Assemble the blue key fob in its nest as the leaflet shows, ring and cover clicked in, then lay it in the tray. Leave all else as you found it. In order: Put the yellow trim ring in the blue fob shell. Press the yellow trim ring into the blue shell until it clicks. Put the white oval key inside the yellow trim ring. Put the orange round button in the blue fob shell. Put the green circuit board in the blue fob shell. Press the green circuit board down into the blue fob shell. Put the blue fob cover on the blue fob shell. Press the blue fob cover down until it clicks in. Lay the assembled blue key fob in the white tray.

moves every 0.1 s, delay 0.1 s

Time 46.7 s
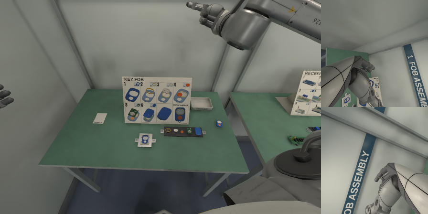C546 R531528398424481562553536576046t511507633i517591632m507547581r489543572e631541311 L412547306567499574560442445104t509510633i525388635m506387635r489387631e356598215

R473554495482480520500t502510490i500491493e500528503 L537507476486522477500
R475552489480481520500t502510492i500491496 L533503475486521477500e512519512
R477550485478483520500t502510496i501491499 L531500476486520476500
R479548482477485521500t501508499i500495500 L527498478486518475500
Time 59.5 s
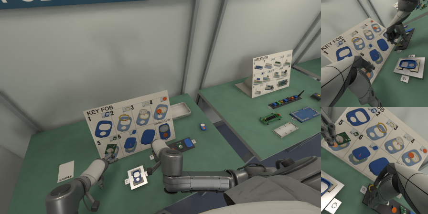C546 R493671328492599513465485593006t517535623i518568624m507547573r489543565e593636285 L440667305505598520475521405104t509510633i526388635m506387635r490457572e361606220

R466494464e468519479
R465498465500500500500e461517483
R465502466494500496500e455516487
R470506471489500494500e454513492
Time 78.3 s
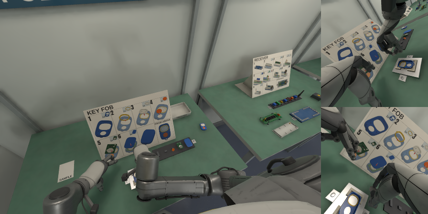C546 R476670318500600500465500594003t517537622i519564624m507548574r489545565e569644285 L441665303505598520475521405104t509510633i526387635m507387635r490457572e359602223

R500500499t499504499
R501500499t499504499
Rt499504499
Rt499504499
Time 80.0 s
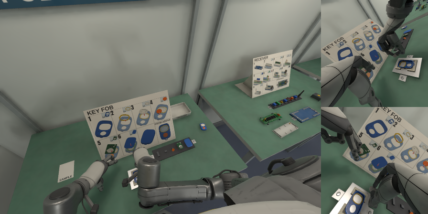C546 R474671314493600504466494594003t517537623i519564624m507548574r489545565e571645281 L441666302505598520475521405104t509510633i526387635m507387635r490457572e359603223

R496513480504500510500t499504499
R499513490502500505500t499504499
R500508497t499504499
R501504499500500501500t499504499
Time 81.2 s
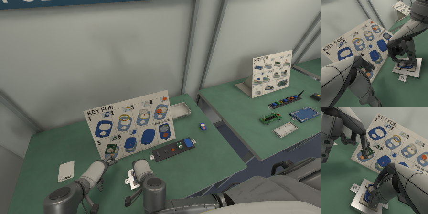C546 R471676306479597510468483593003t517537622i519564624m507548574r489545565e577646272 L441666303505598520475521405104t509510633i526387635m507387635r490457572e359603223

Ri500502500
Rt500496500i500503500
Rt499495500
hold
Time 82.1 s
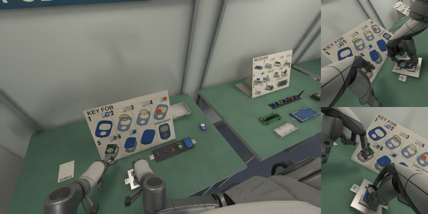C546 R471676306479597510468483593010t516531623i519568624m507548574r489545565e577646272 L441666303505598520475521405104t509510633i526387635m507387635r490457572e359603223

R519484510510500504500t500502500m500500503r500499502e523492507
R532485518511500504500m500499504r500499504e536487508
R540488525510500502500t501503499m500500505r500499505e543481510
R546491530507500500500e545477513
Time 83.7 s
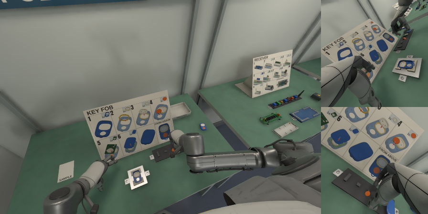C546 R518670339500600500465500594008t517533622i519568624m507547580r489543571e614614298 L441665302505598520475521405104t509510633i526387635m507387635r490457572e359603223

hold
hold
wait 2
R501499498
R501499496t499496500i499504499
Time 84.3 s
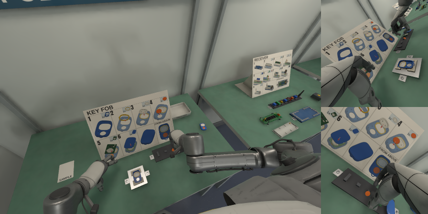C546 R518670339500600500465500594008t517533622i519568624m507547580r489543571e614614298 L441665303505598520475521405104t509510633i526387635m507387635r490457572e358603223

R502498494501500501500t499493500i499507499
R502498492t498490500i498510499
R503498490502500501500t498489500i498511500
R504499488503500501500t498489503i499511503
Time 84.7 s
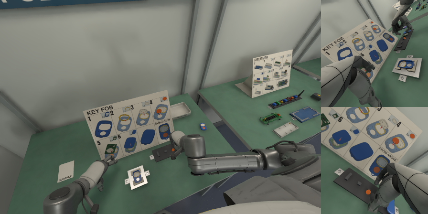C546 R519669337499600501465499594018t516527622i517575623m507547580r489543571e615615296 L441665303505598520475521405104t509510633i526387635m507387635r490457572e358603223

R505500485504500501500t498490505i499510506
R506501483504500501500t497488509i500507508
R506502483503500501500t497488509i500509509
R506503484503501501500t498490506i500510506e506501486
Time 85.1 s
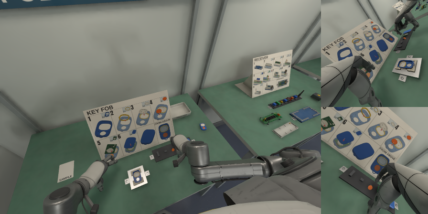C546 R520670332498600506465494593039t513513628i516589630m507547580r489543571e618616290 L441665303505598520475521405104t509510633i526387635m507387635r490457572e358603223

R505504486503501501500t499495502
R504504488503500501500
R503504490502500501500
R502504493502500501500
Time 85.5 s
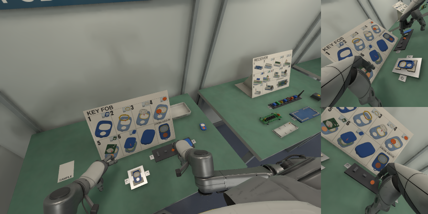C546 R522671326497599510466490593053t511504634i516599636m507547580r489543571e620617284 L441666303505598520475521405104t509510633i526387635m507387635r490457572e358603223

R501508497
R500511501
R499508503
R499503504
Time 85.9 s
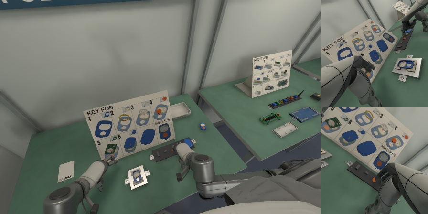C546 R523675325496599511466488593053t511503634i516599636m507547580r489543571e620618282 L441666303505598520475521405104t509510633i526387635m507387635r490457572e358603223

R498500504
R498500505
R498500504
R499500503
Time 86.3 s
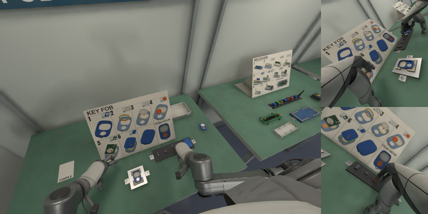C546 R522676327496599512466488593053t511503634i516599636m507547580r489543571e619618283 L441666303505598520475521405104t509510633i526387635m507387635r490457572e358603223

R499500503
R499499503
R499496502
R499492502499500500500i501499500
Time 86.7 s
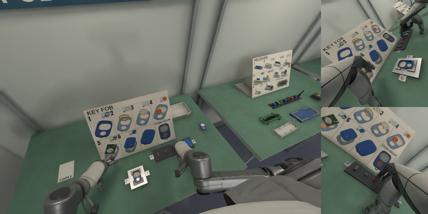C546 R521676329496599512466488593053t511503634i516599636m507547580r489543571e619618284 L441666303505598520475521405104t509510633i526387635m507387635r490457572e358603223

R497486508497499499500e497493520
R494483517494499497500
R491487525492499497500i500501500
R490493527492499497500
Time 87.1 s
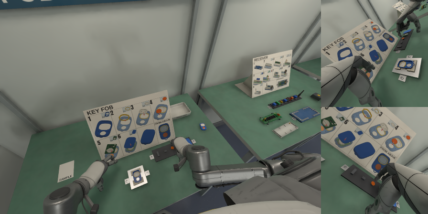C546 R520671332497600507465492593053t511503634i517598636m507547580r489543571e617616291 L440665303505598520475521405104t509510633i526387635m507387635r490457572e358603223

R493496518
hold
R500499499500500500500
R501499499
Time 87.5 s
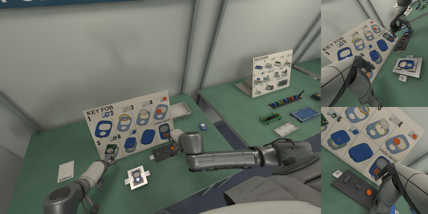C546 R517669339500600500464500593053t511503634i517599636m507547580r489543571e614614298 L441665302505598520475521405104t509510633i526387635m507387635r490457572e359602222

hold
hold
hold
hold
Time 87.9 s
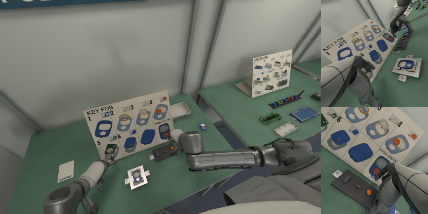C546 R517669340500600500464500593053t511503634i517599636m507547580r489543571e614614299 L441665303505598520475521405104t509510633i526387635m507387635r490457572e358602223

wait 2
Rt500501500
R500500499t501505499i500496500
Rt502508496i500493497
Rt502510492i499490493
Rt502510490i499490490
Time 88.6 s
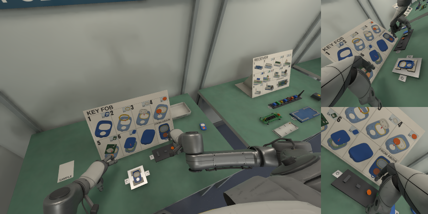C546 R517669340500600500464500593046t512509633i517594635m507547580r489543571e614614299 L441665303505598520475521405104t509510633i526387635m507387635r490457572e358602223

Rt502509492i500491491
Rt502509496i501491495
Rt501507499i501490498
Rt501505500i501490500
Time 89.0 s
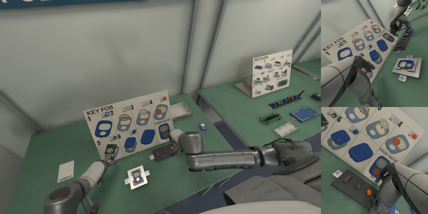C546 R517669339500600500464500593027t515521622i516581624m507547580r489543571e614614299 L441665303505598520475521405104t509510633i526387635m507387635r490457572e358602223

Ri501493500
Rt501503500i501495500
Rt501504500i501496500
Rt501504500i500497500
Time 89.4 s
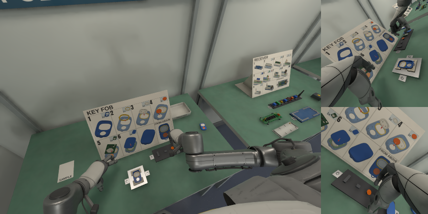C546 R517669339500600500464500593017t516526622i518571624m507547580r489543571e614614299 L441665303505598520475521405104t509510633i526387635m507387635r490457572e358602223

Rt501505500
Rt500501500
Rt500504499i501495498m500500499r500500499
Rt500501500i500499500m499500500r500500501
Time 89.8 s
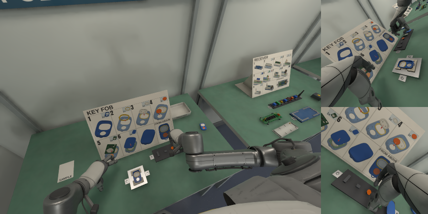C546 R517669340500600500464500593010t516531622i518568624m507547580r489543571e614614299 L441665303505598520475521405104t509510633i526387635m507387635r490457572e358602223

R500500500t500502500i500498500r500500501
R500501500i499502501m500500501
R500502500t500501500
R501503499i500501500
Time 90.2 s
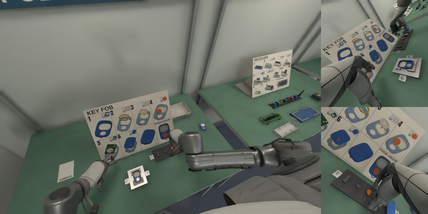C546 R517670340500600500464500593008t517533622i518567624m506547580r489543572e614614299 L441665303505598520475521405104t509510633i526387635m507387635r490457572e358602223

R501503499
R501503500
R500504500500501500500
R500505500
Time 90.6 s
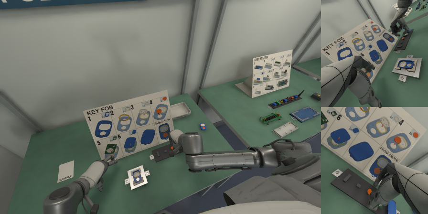C546 R517671340500600500464500593008t517533622i518568624m507547580r489543572e614615298 L441665303505598520475521405104t509510633i526387635m507387635r490457572e358602223

R500506500
R501505500
R500505499
R500504499
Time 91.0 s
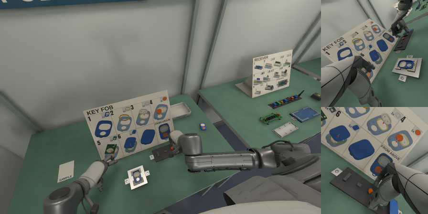C546 R517674340500600500465500594008t517533622i518568624m507547580r489543572e613616298 L441665303505598520475521405104t509510633i526387635m507387635r490457572e359602223

R500504499
R500503500
R500502500
R500501499e499499502
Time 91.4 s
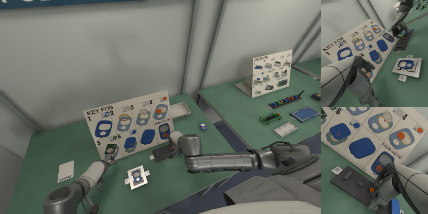C546 R517676340500600500465500594008t517533622i518568624m507547580r489543572e613617297 L441665303505598520475521405104t509510633i526387635m507387635r490457572e358602223

R501503499e499499501
R501504499e499501500
R500503499e499502500
Re499501501
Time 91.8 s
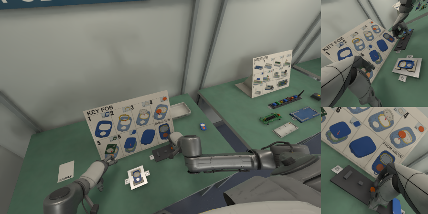C546 R517677340500600500465500594008t517533622i518568624m507547580r489543572e613617297 L441666303505598520475521405104t509510633i526387635m507387635r490457572e359603223

hold
hold
Rt500503500i500497500
Rt501505500i501495500
hold
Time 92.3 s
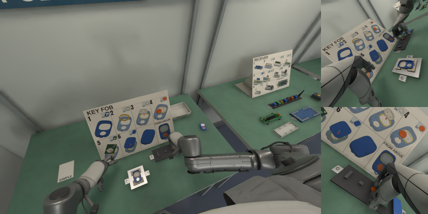C546 R517677340500600500465500594006t517535622i518566624m507547580r489543572e613617297 L441665303505598520475521405104t509510633i526387635m507387635r490457572e358602223

Rt501505500i501495500
Rt501505500i500495500
Rt500502499i500498499m500500499r500500499
R501500499500501500500t500504498i500497497m500500497r500500497
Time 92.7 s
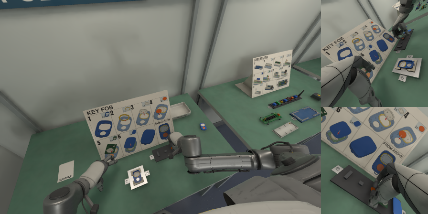C546 R517677340500600500465500594000t518538623i519562625m507547580r489543572e613617297 L441665303505598520475521405104t509510633i526387635m507387635r490457572e358602223

Rt500503498m500500496
R500498499t500503499r500500497
R500494499m500500497r500500497
R496490495504500502500i500498499m500500497r500500497
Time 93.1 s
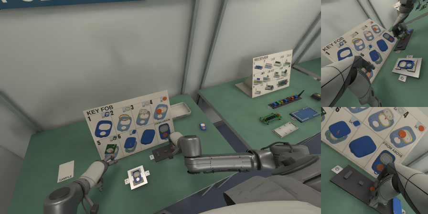C546 R517677340500600500465500594001t518538622i519563623m507547576r489544568e612617297 L441665303505598520475521405104t509510633i526387635m507387635r490457572e358602223

R488486486510500505500t500503499i500498500m500500497r500501497
R478485474514500508500t500503499
R468487465515500508500t500503499i500497499e483529470
R460491460513500507500t500503499i501496499m500500499r500501499e472533472
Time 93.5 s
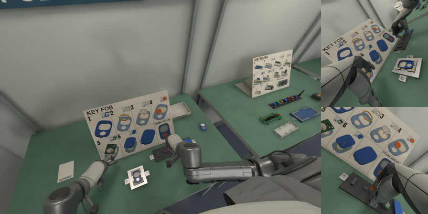C546 R511672334493599513466485593000t518538622i519563624m507547573r489545565e611622291 L441665302505598520475521405104t509510633i526387635m507387635r490457572e358602223

R456494458509500505500e464534475
R456497459504500503500t500504499e459534478 L500500500
R456498460500499500500e454531482
R456501461495499498500e448528485
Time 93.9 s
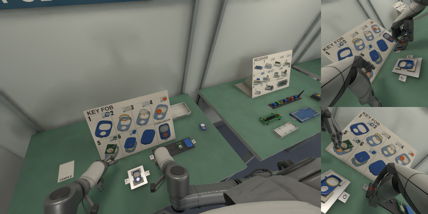C546 R493669319487596524467473591000t518539622i519563624m507547572r489545564e598635281 L441666303505598520475521405104t509510633i526387635m507387635r490457572e359602223

R455502462491500495500e442524486
R460506466487500493500e443519489
R469509475484500492500e450513493
R481510485486500492500
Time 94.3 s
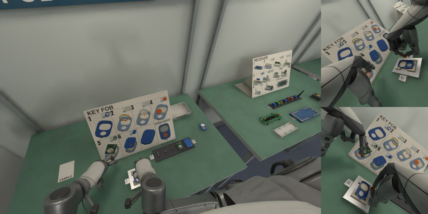C546 R475672303496600508466492593000t518539622i519563624m507547572r489545564e571647274 L441666303505598520475521405104t509510633i526387635m507387635r490457572e359603223

R492505493492499496500
hold
hold
hold
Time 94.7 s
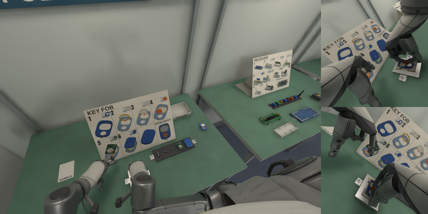C546 R473674301500600500465500594000t518539622i519563624m507547572r489545564e567647274 L441666303505598520475521405104t509510633i526387635m507387635r490457572e359603223

hold
hold
hold
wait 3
R502499499499501502500
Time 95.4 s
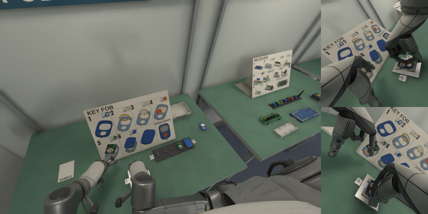C546 R473674301500600500465499594000t518539622i519563624m507547572r489545564e567647274 L441666303505598520475521405104t509510633i526387635m507387635r490457572e359603223

R503500500499501506500
R505502500499501510500
R506503500499501513500
R505502500499501513500
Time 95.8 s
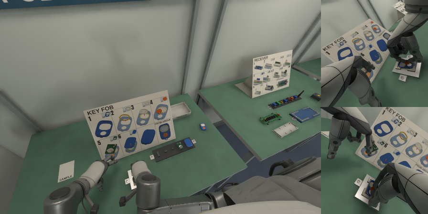C546 R473674301490600499466498594000t518539622i519563624m507547572r489545564e571647272 L441666303505598520475521405104t509510633i526387635m507387635r490457572e359603223

R504502500499501510500
R502503500499500506500
R501504499
hold
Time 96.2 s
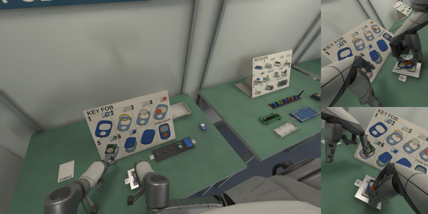C546 R474676301478598498467495594000t518539622i519563624m507547572r489545564e579646270 L441666303505598520475521405104t509510633i526387635m507387635r490457572e359603223

R501501499
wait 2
R501499500t500502499
Rt500501500i500499500
Rt500499500i500501500
hold
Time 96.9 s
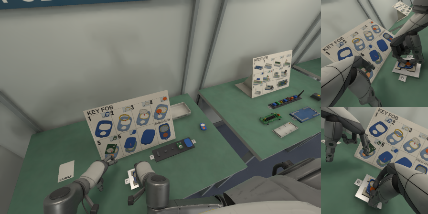C546 R474676301478598498467495594000t518538622i519562624m507547572r489545564e579646269 L441666303505598520475521405104t509510633i526387635m507387635r490457572e359603223

Rt500498500i500502500
Rt499496500i499504500m500500503r500499503
Rt499495500i499505500m500500505r500499505
Ri499504499m500500506r500499505
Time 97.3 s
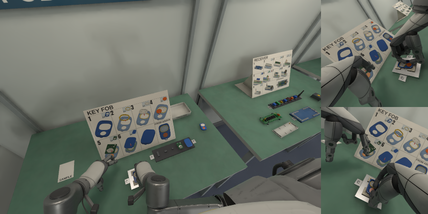C546 R474676301478598498467495594003t517536622i519565624m507547573r489545565e579646269 L441666303505598520475521405104t509510633i526387635m507387635r490457572e359603223

Rr500499504
hold
R501499499m500500502
R501497499r500500501
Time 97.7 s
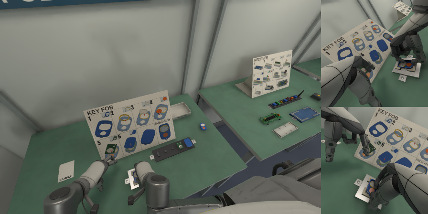C546 R474676301478598498467495594009t517533622i518569623m507547579r489543570e579646270 L441666303505598520475521405104t509510633i526387635m507387635r490457572e359603223

R502494500i500499500e500499505
R506490503503495500500
R511488506505490501500
R517489511506485501500
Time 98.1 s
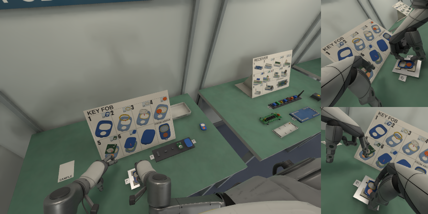C546 R475673302478598499463492593009t517533622i518568624m507547580r489543571e581645272 L441666303505598520475521405104t509510633i526387635m507387635r490457572e359603223

R522491515507482500500
R525492517507481499500e541470538
R526494518506481498500
R525495518504480498500
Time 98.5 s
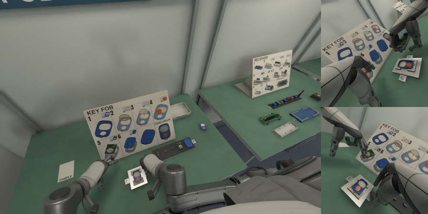C546 R483670308479598503441485579009t517533622i518568624m507547580r489543571e595636283 L441666303505598520475521405104t509510633i526387635m507387635r490457572e359603223

R525495517503480497500
R525495517503481497500
R525496517503481497500
R524497518503480497500
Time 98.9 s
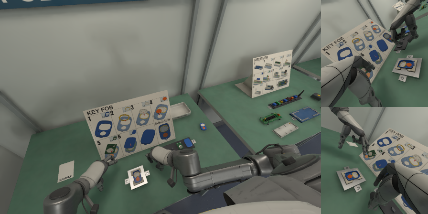C546 R494668315482598503421484559009t517533622i518568624m507547580r489544571e609620297 L441666303505598520475521405104t509510633i526387635m507387635r490457572e359603223

R524497518503480497500
R524498518503481496500
R525498517503481496500e511448530
R525498517503481496500
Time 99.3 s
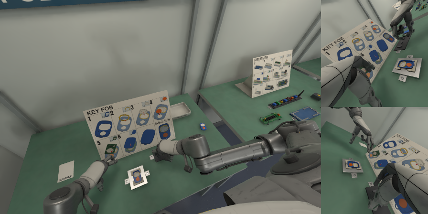C546 R503668323487599503407486534009t517533622i518568624m507547580r489543571e618601309 L441666303505598520475521405104t509510633i526387635m507387635r490457572e358603223

R525499518502480497500
R524499517502480497500
R524499517502481496500
R524500517502481495500
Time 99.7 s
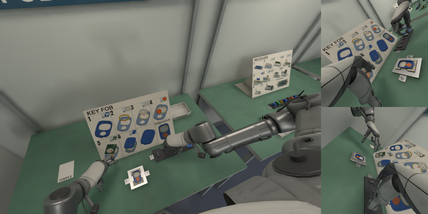C546 R514667330490599504401490507009t517533622i518568624m507547580r489543571e620580319 L441666302505598520475521405104t509510633i526387635m507387635r490457572e358603223

R524501518501480495500
R523502518500480495500
R523503517499481494500
R519504514498484494500
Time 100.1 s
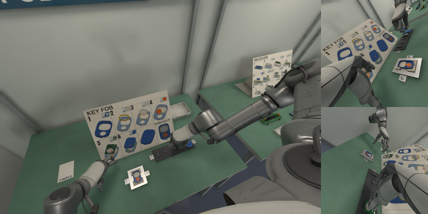C546 R524668337495600504402495479009t517533622i518568624m507547580r489543571e613560331 L441666302505598520475521405104t509510633i526387635m507387635r490457572e358603223

R514505511497488495500
R507504505497493496500
hold
R501500498
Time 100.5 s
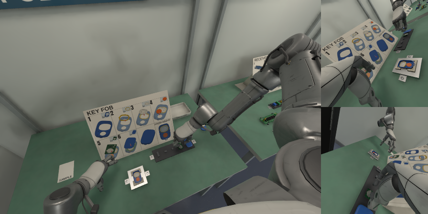C546 R529670341499600500406499465009t517533622i518568623m507547580r489544571e599547341 L441666302505598520475521405104t509510633i526387635m507387635r490457572e359603222

hold
hold
hold
R499500499
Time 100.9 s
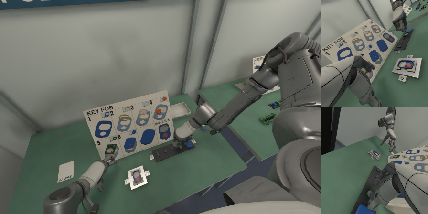C546 R529670341500600500406500465009t517533622i518568624m507547580r489544571e597546342 L441666302505598520475521405104t509510633i526387635m507387635r490457572e359603222

hold
hold
R500499498
hold
hold
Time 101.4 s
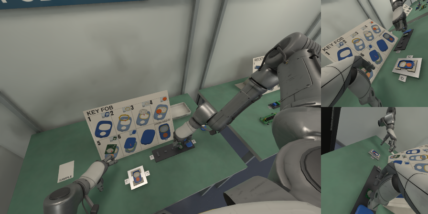C546 R529670341500600500406500465009t517533622i518568624m507547580r489543571e597546342 L441666302505598520475521405104t509510633i526387635m507387635r490457572e359603222

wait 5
R499504501
R499509503500499500500
R499513503500498500500
R499514502
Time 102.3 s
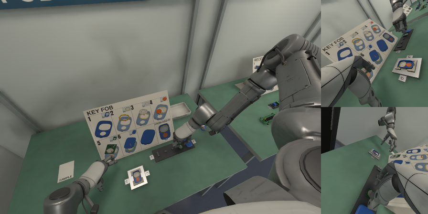C546 R528672341500600500406500465009t517533622i518568624m507547580r489544571e596548343 L441666302505598520475521405104t509510633i526387635m507387635r490457572e359603222

R500512500
R500508499
R500503499
hold
